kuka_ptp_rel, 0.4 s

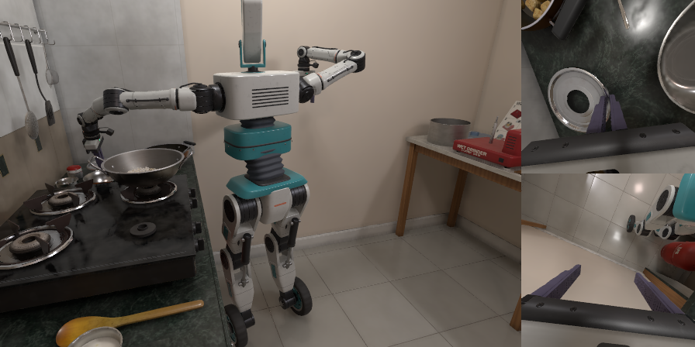R joints 28 114 -11 116 117 -97 20, 295 -441 296, 0 0 -100, 0 100 0, 128. L joints 95 68 -120 55 -63 59 -131, 509 604 46, 24 -8 -97, -91 32 -25, 10. Torso joints 388. Base. Camera -1088 651 545, 80 -47 -36, -51 -86 -2

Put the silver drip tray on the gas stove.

R: PTP_REL {A1 -0.16, A2 -0.02, A3 0.13, A4 -0.04, A5 -0.01, A6 0.00, A7 0.02}
L: PTP_REL {A1 15.56, A2 8.14, A3 1.72, A4 14.87, A5 -14.70, A6 11.28, A7 22.05}
L: GRIP(0.0)
